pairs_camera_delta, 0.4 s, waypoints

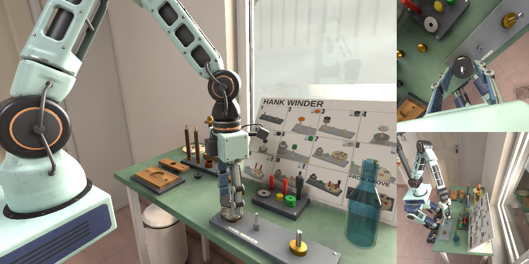R 79 169 539, 8 96 27, 27 24 -93, 65. Base. Camera 1157, -8 -96 -27

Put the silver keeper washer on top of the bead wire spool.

position x=-1 y=-17 z=-5 | base forward=+0 left=+0 turn_left=+0.0
